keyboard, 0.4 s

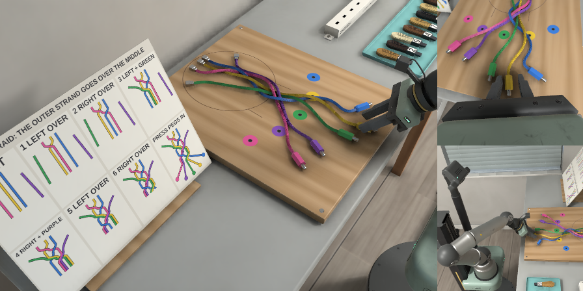R 333 726 717, -61 75 24, 36 0 93, 34. Camera 751, 0 75 66, 100 0 0

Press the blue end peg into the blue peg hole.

> r42
